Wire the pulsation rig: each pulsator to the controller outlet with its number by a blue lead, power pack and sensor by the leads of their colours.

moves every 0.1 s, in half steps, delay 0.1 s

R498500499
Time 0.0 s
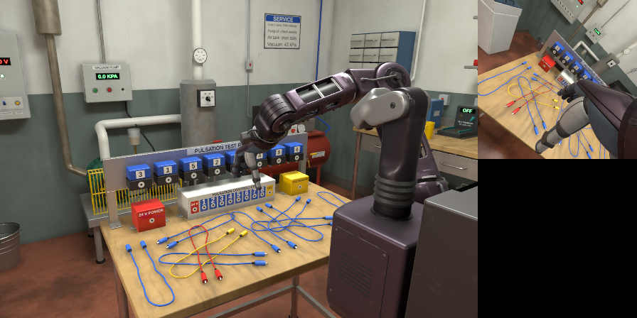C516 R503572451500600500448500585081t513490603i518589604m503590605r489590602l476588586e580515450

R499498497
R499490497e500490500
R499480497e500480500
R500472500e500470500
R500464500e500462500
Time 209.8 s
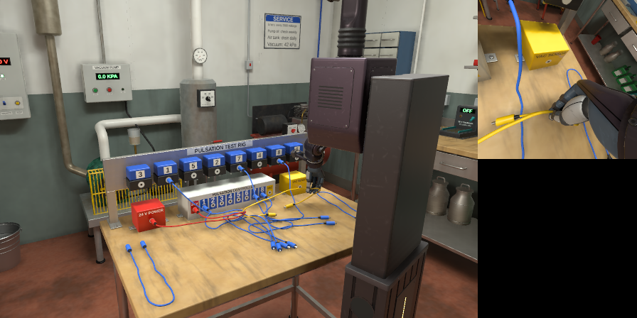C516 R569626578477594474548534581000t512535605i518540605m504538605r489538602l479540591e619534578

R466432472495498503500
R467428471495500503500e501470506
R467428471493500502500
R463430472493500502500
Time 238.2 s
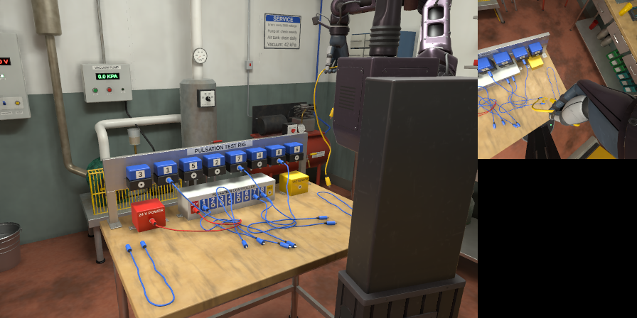C516 R575510553462582458549556567000t512535605i518541605m504538605r489538602l478540592e640457522

R508510524502506498500
R509512530502506498500
R511514534502506498500
R513516534502506498500
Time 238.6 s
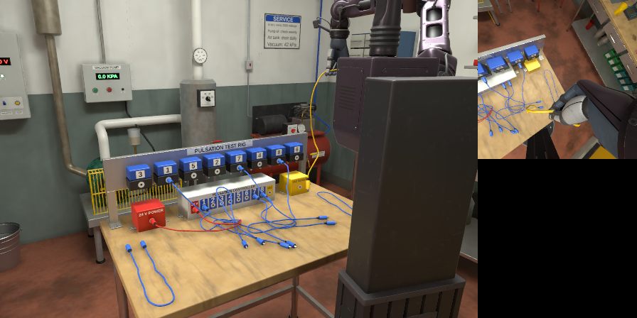C516 R578514560461583461553555565000t512535605i518541605m504538605r489538602l478540592e640459525

R513514534502506498500
R511514534502506498500
R511514534505506497500
R511514534505506497500e492506509
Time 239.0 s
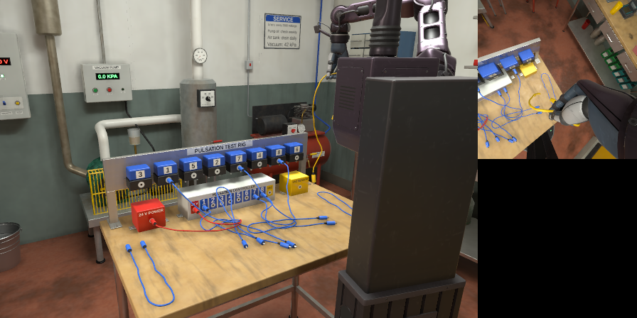C516 R580516567461585464556553564000t512535605i518541605m504538605r489538602l478540592e640462528

R511514534502506498500e492506509
R513514534502506498500
R513514532503506496500
R511514530503506496500
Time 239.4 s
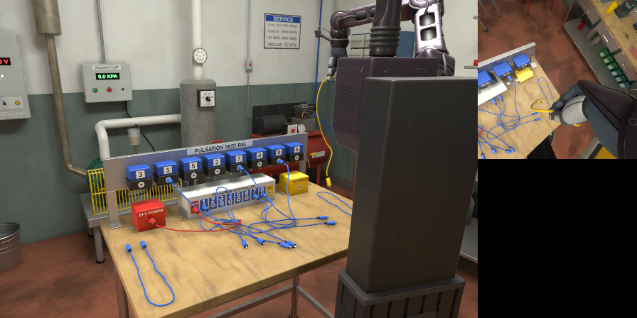C516 R583520575461586467559551562000t512535605i518541605m504538605r489538602l478540592e638464530

R508512526502506498500
R505508521502504498500
R504506515502502498500
R501502506
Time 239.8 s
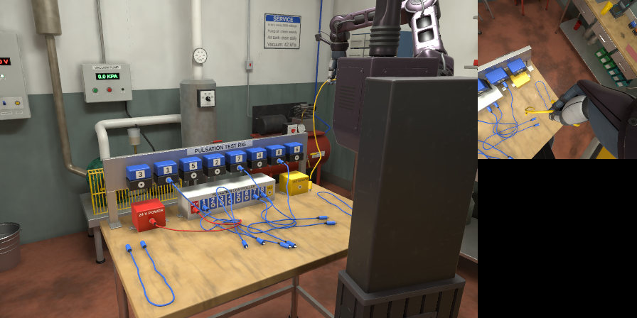C516 R585522580461587469562550561000t512535605i518541605m504538605r489538602l478540592e637466532

R500500502502502500500
hold
hold
hold
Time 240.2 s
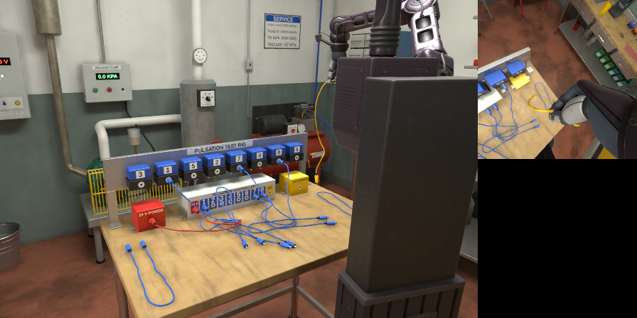C516 R585522581460587470562550561000t512535605i518541605m504538605r489538602l478540592e637466532

hold
hold
R499498496
hold
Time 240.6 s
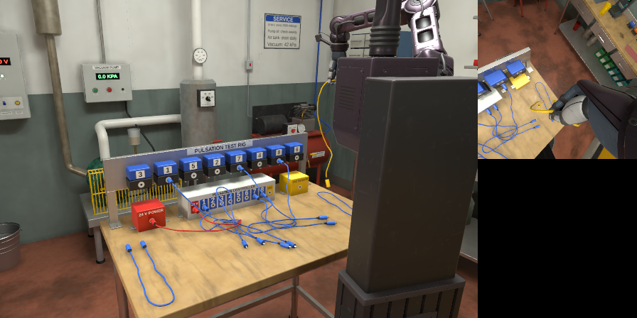C516 R585522581460587470562550561000t512535605i518541605m504538605r489538602l478540592e637466532

hold
R496498497
hold
hold
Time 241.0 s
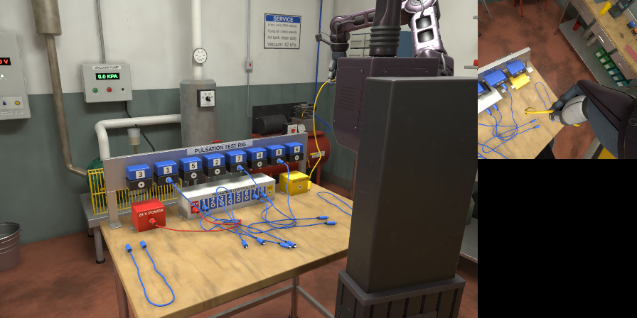C516 R585522581460587470562550561000t512535605i518541605m504538605r489538602l478540592e637466532

hold
hold
hold
hold
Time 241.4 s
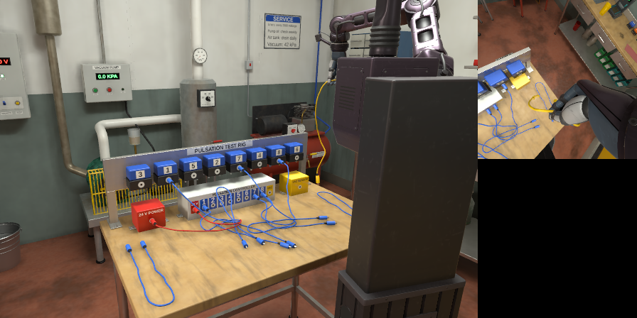C516 R585522581460587470562550561000t512535605i518541605m504538605r489538602l478540592e637466532

hold
hold
hold
hold
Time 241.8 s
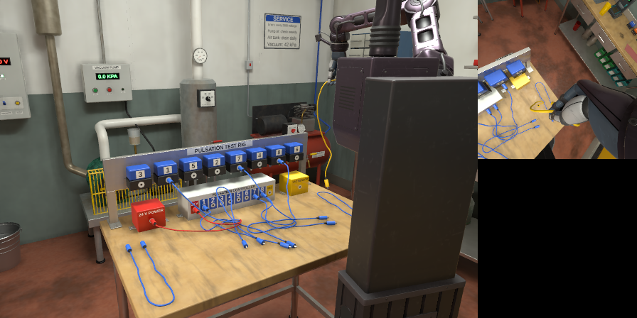C516 R585522581460587470562550561000t512535605i518541605m504538605r489538602l478540592e637466532

hold
hold
hold
hold
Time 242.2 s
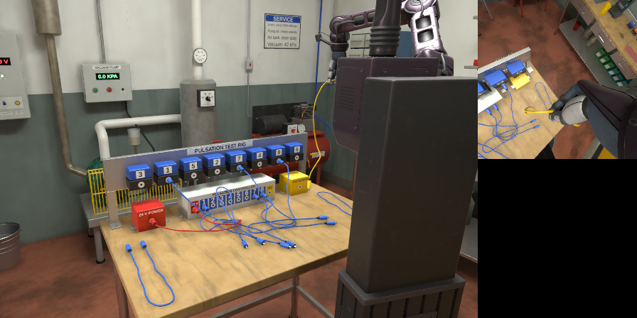C516 R585522581460587470562550561000t512535605i518541605m504538605r489538602l478540592e637466532

hold
hold
hold
hold
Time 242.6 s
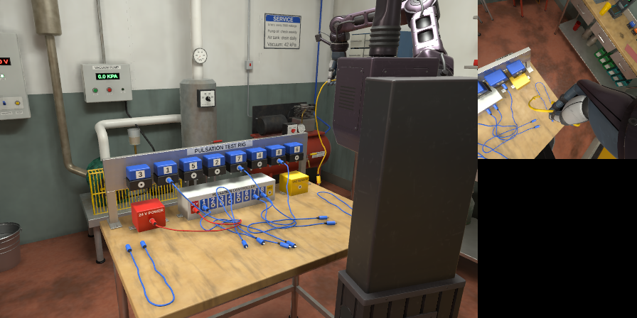C516 R585522581460587470562550561000t512535605i518541605m504538605r489538602l478540592e637466532

hold
hold
hold
hold
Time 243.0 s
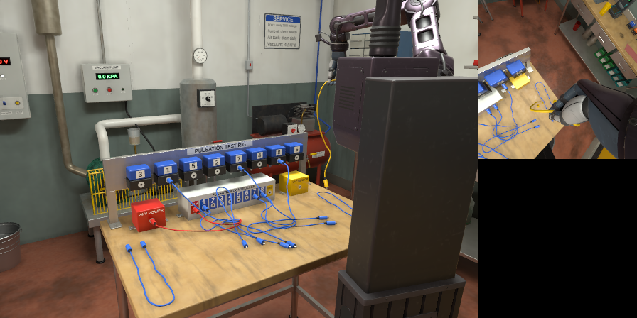C516 R585522581460587470562550561000t512535605i518541605m504538605r489538602l478540592e637466532

hold
hold
hold
hold
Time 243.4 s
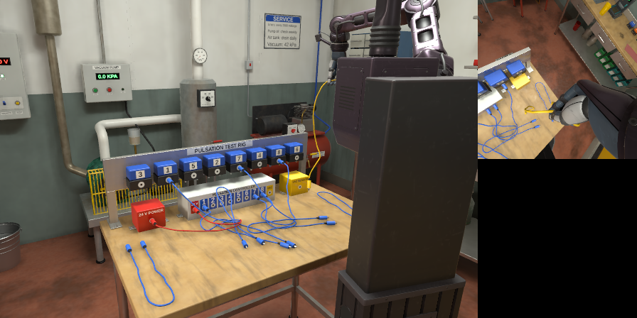C516 R585522581460587470562550561000t512535605i518541605m504538605r489538602l478540592e637466532

hold
hold
hold
hold
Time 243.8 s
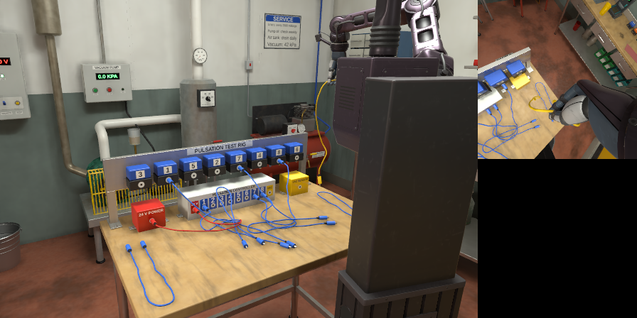C516 R585522581460587470562550561000t512535605i518541605m504538605r489538602l478540592e637466532

hold
hold
hold
hold
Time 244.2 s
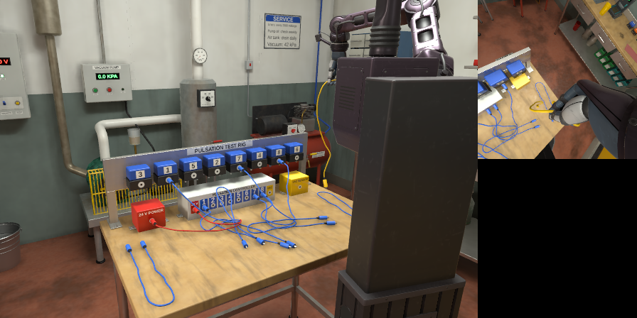C516 R585522581460587470562550561000t512535605i518541605m504538605r489538602l478540592e637466532

hold
hold
hold
hold
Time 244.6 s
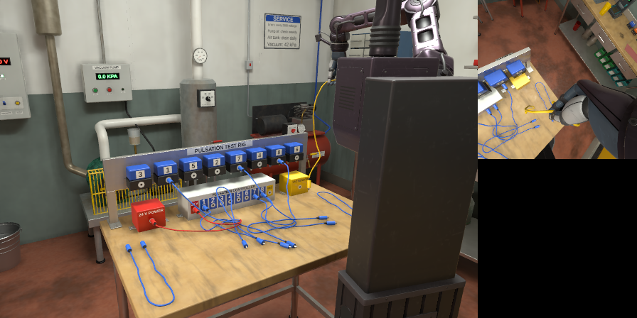C516 R585522581460587470562550561000t512535605i518541605m504538605r489538602l478540592e637466532

hold
hold
R498500498
R498502500
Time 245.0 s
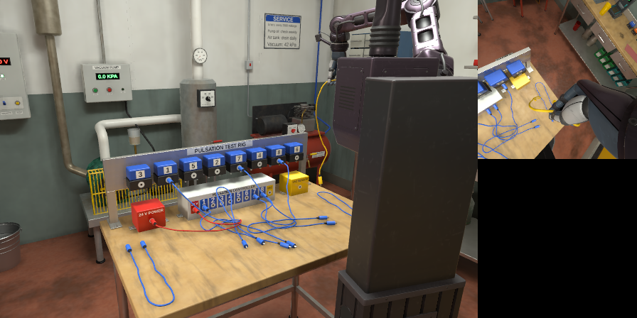C516 R585522581460587470562550561000t512535605i518541605m504538605r489538602l478540592e637466532

R497506506
R496508512
R495514517
R495518521
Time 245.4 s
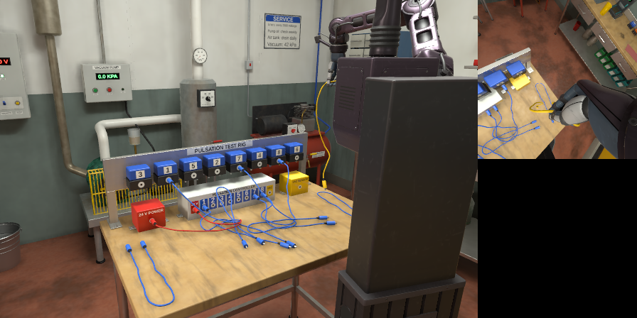C516 R585524583460587470562550561000t512535605i518541605m504538605r489538602l478540592e636467534

R495520517
R496522512500500498500
R495524503
R496528497502500498500
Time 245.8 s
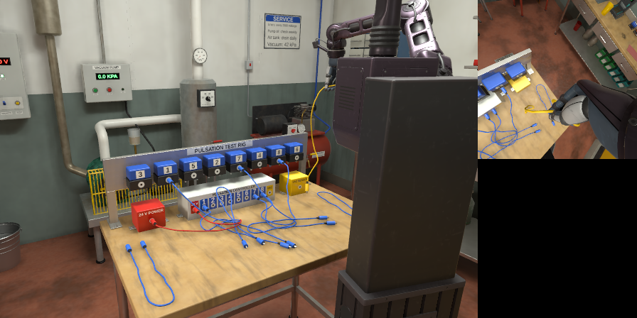C516 R584529587461587470563549561000t512535605i518541605m504538605r489538602l478540592e634470537

R497530493
R496530489503500496500
R495534483e496496499
R492538476502502498500e498498498
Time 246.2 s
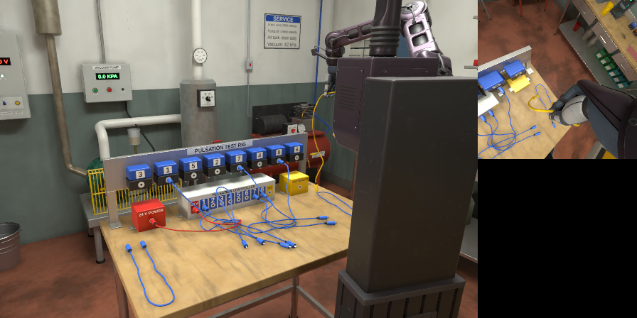C516 R584536585462588471563547561000t512535605i518541605m504538605r489538602l478540592e634471537

R489542466502502498500e510508504
R489546458502502498500e513516508
R489548454502502498500e515520510
R488550451502502498500e510520512
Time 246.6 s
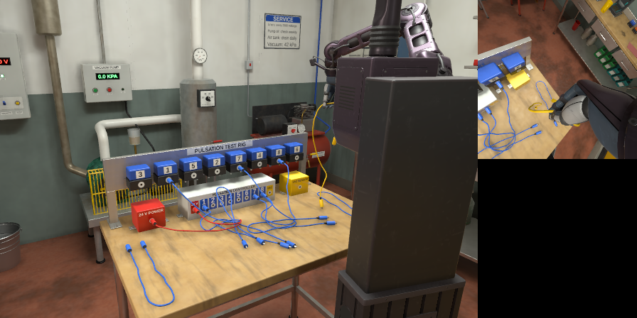C516 R582546578463589473565545561000t512535605i518541605m504538605r489538602l478540592e636473539

R486550451502502498500e508524515
R486550451502502498500e499524516
R486550451500504498500e495522515
R486550451500504498500e493528517
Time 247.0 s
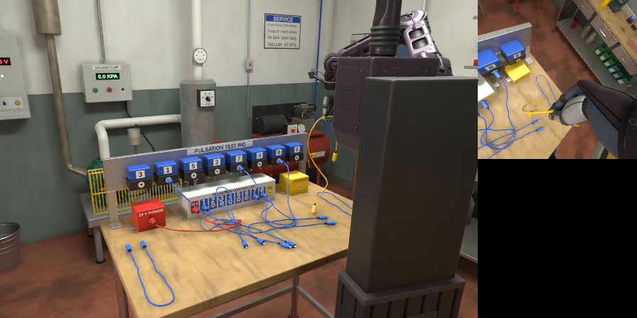C516 R579557568464590475567544560000t512535605i518541605m504538605r489538602l478540592e636478542

R488550451502502498500e489526517
R488550451502502498500e479522515
R486548449500502498500e481526517
R484548447500502498500e481532519
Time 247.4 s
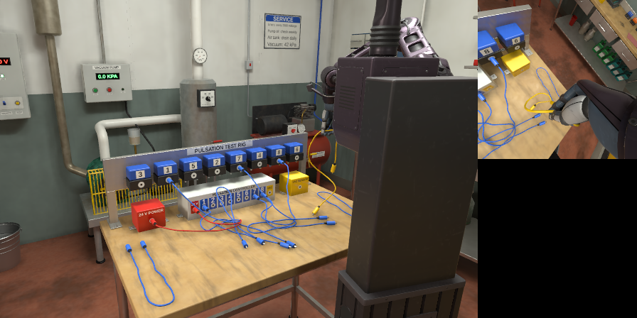C516 R577568558464591477568542560000t512535605i518541605m504538605r489538602l478540592e633483545

R483546445e473530518
R483546443500502498500
R485546443503502496500
R485548443
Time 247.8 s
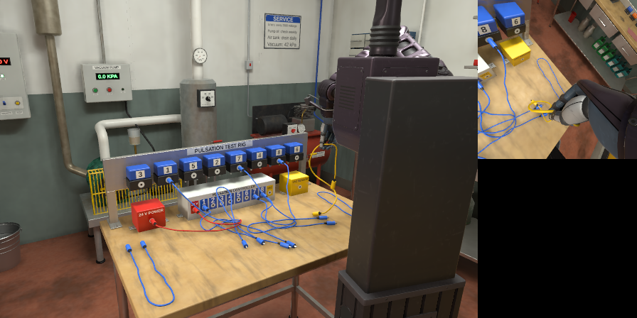C516 R574578546466591478570540559000t512535605i518541605m504538605r489538602l478540592e625489549

R483546445
R483546443500502498500
R485546443
R483548443e456564511
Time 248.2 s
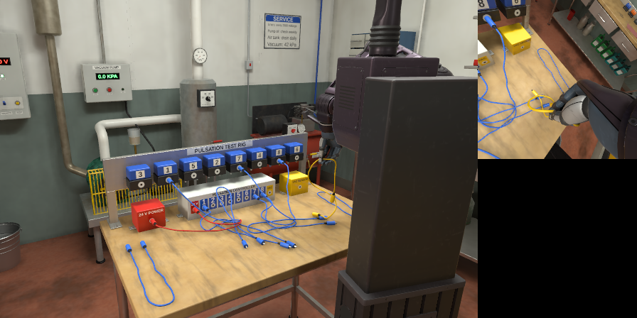C516 R570588535466592479571539559000t512535605i518541605m504538605r489538602l478540592e614496551

R483548443502500498500e460570512
R483546445502502498500e447564502
R482546448
R481546452500502498500
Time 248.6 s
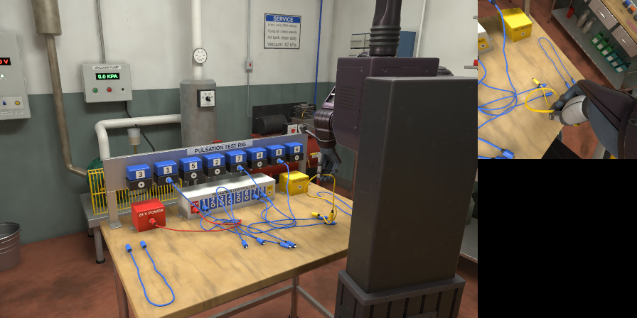C516 R567599524467592481572538559000t512535605i518541605m504538605r489538602l478540592e604510552

R478546462503502496500
R476548472
R473546481502502498500e469554489
R472546487503502496500e482566489
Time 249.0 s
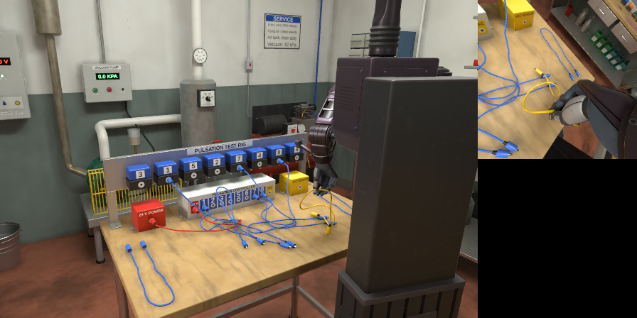C516 R562609517469593482573536558000t512535605i518541605m504538605r489538602l478540592e595521550

R471546489503502496500e488574486
R471546489503502496500e490570484
R471546489505502497500e483562479
R471546489
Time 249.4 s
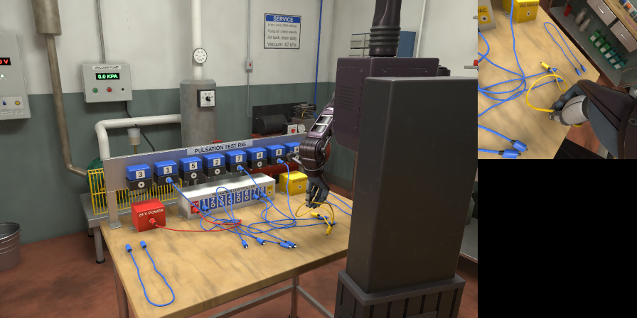C516 R556618516471595485575532558000t512535605i518541605m504538605r489538602l477540592e592536546

R471546491503502496500
R473546494503502496500
R473544494
R472542496504500499500e482540473
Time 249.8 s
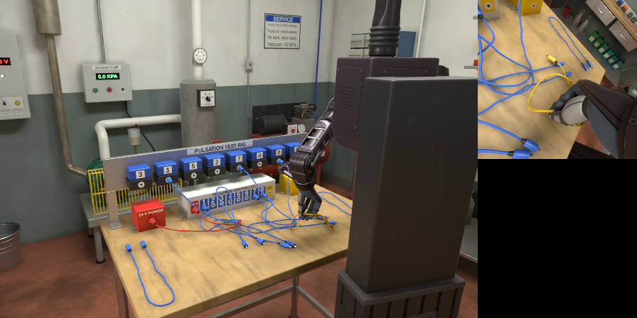C516 R550628514473595486576530557000t512535605i518541605m504538605r489538602l477540592e586544541

R474542496505500497500e482542471
R476542496503500496500e482538471
R476536498503500496500e484530473
R482528499e489524478
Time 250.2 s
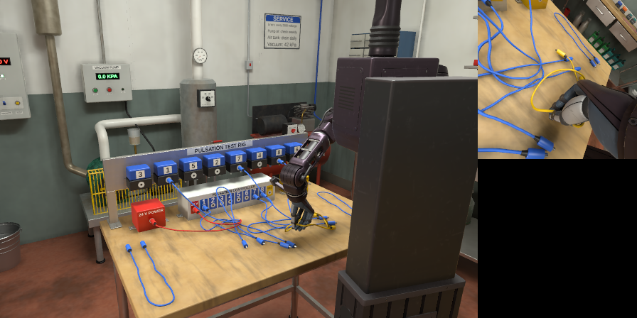C516 R545637514476596488577526558000t512535605i518541605m504538605r489538602l477540592e582552535

R488518498
R494510499
hold
hold
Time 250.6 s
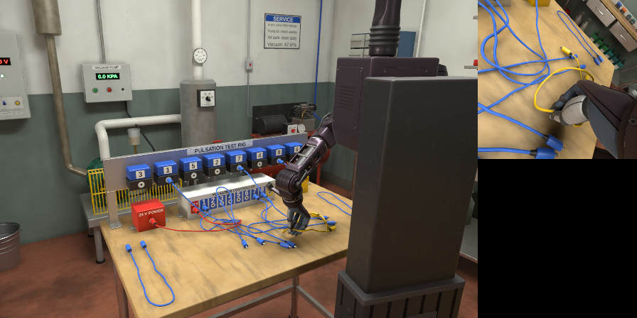C516 R544640514476596489577526558000t512535605i518541605m504538605r489538602l477540592e581554533

hold
hold
hold
R502500500
hold
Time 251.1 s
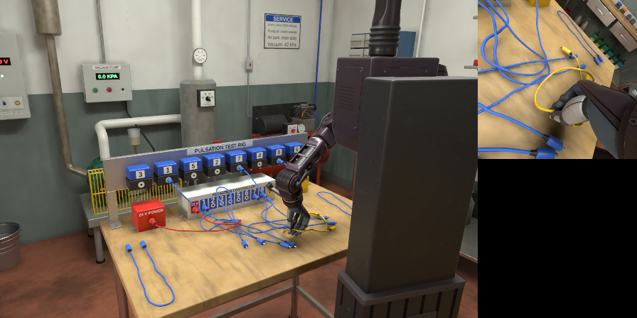C516 R544640514476596489577526558000t512535605i518541605m504538605r489538602l477540592e582554533

hold
hold
Rt501507498i499498499m500501499r500502500l499502501
Rt500496500i500508502m499510501r499511501l498509501
Rt500484500i500518501m499522501r499519502l498518501
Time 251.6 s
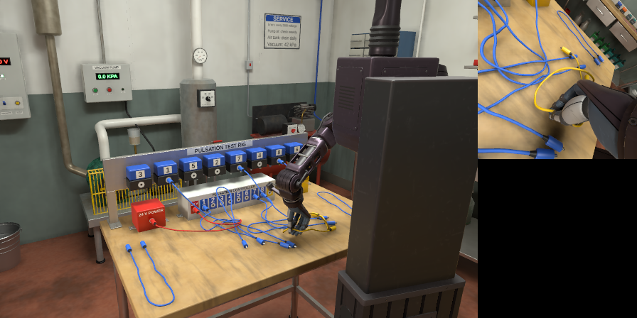C516 R544640514476596489577526558000t513536605i518543605m503541605r489542602l476543592e582554533

Rt500479500i500519501r500523501l500522500
Ri500516499m501514499r501515499l501514499
Rm501508499r501508498l501507499
R500500498l501504499
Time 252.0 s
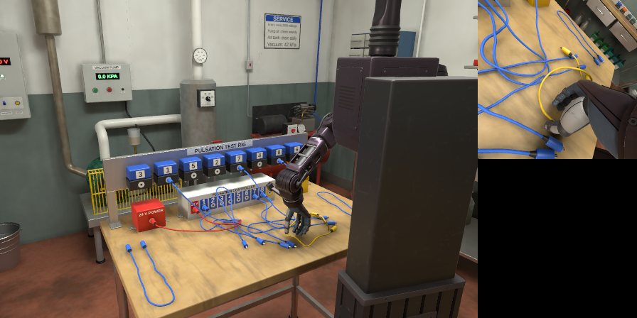C516 R544640514476596489577526558033t513516605i518563606m503561605r489563602l476563592e582554533

Rt500499500
hold
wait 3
R500498500
R500494500
